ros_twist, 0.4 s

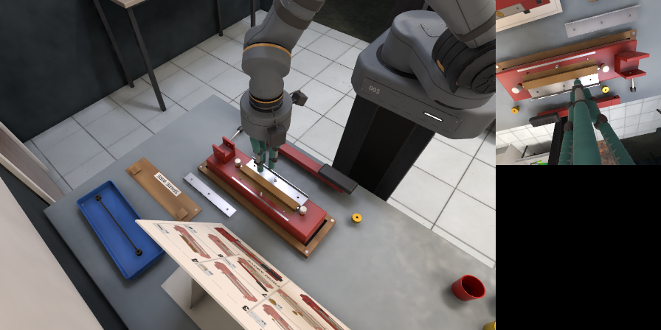R 397 -138 100, -1 0 -100, 50 -87 0, 17. Base. Camera 724 129 665, -42 -42 -80, -68 74 -3

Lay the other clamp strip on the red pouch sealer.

twist: {linear: {x: 0.188, y: -0.172, z: 0.011}, angular: {x: 0.00, y: 0.00, z: 0.00}}
gripper: {position: 0.017}
cmd_vel: {linear: {x: 0.000, y: 0.000}, angular: {z: 0.000}}
